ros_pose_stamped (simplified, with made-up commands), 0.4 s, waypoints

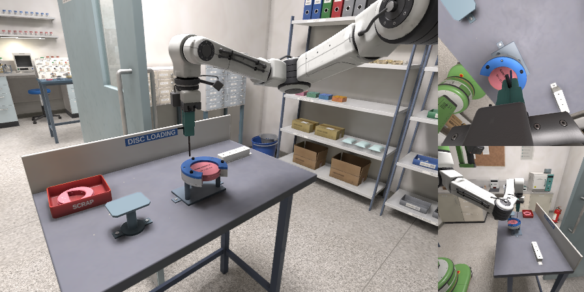R 778 189 209, 0 0 -100, 95 -31 0, 4. Base. Camera 179 586 441, 71 -61 -36, -65 -76 2
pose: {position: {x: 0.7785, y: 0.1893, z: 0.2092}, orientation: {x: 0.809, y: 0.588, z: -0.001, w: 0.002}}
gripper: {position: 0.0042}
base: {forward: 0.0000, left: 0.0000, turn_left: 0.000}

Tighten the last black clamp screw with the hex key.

pose: {position: {x: 0.7716, y: 0.1981, z: 0.2100}, orientation: {x: 0.501, y: 0.865, z: -0.001, w: 0.002}}
gripper: {position: 0.0005}
base: {forward: 0.0001, left: 0.0001, turn_left: 0.000}
